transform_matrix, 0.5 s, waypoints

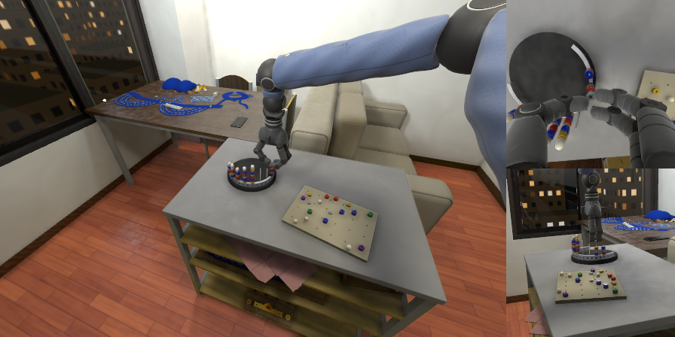R 839 -4 105, 1 -1 -100, -40 -91 0, 4, tips 0 -15 159, 15 14 161, -15 11 159. Base. Camera 144 5 623, 78 7 -62, 9 -100 0
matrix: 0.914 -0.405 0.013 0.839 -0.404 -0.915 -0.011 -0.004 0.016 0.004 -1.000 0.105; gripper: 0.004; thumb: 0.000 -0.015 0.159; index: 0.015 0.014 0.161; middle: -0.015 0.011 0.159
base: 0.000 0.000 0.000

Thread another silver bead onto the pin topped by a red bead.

matrix: 0.915 -0.404 0.015 0.839 -0.404 -0.915 -0.010 -0.004 0.018 0.003 -1.000 0.087; gripper: 0.000; thumb: 0.000 -0.012 0.157; index: 0.015 0.010 0.158; middle: -0.015 0.010 0.159
